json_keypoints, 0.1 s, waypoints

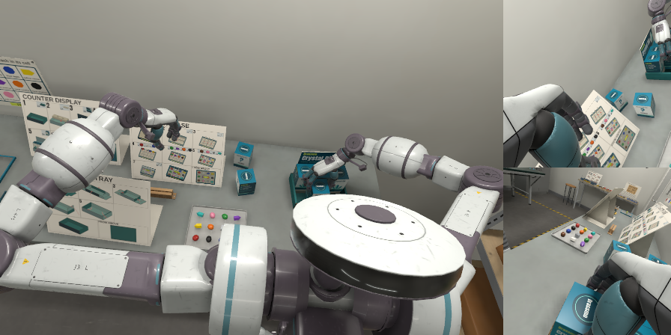R 575 -142 128, -21 -3 -98, -13 99 0, 71, tips 22 12 153, 30 103 155, 6 104 155. L 501 480 415, 0 0 -100, -87 50 0, 37, tips 22 -29 153, 30 -87 155, 6 -87 155. Base. Camera -183 210 1269, 58 -3 -81, 8 -99 9
{"right": {"points": [599.8, -138.8, 244.9, 580.8, -187.7, 127.7, 568.6, -97.2, 127.6], "thumb": [22.3, 11.7, 153.4], "index": [30.2, 103.0, 154.7], "middle": [5.7, 103.9, 154.7]}, "left": {"points": [500.8, 479.6, 535.0, 476.5, 494.1, 415.0, 526.2, 465.7, 415.1], "thumb": [21.6, -29.0, 153.0], "index": [30.0, -86.5, 154.7], "middle": [6.1, -86.8, 154.7]}, "base": [0.0, 0.0, 0.000]}

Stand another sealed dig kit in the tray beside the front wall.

{"right": {"points": [599.2, -140.0, 216.0, 581.1, -181.5, 98.4, 570.9, -105.3, 98.3], "thumb": [23.2, 21.9, 153.2], "index": [29.9, 95.0, 154.4], "middle": [5.7, 101.5, 154.4]}, "left": {"points": [500.1, 478.8, 534.6, 475.9, 493.3, 414.5, 525.5, 464.9, 414.7], "thumb": [21.6, -29.1, 153.0], "middle": [6.1, -86.2, 154.7]}, "base": [-0.1, -0.5, 0.000]}
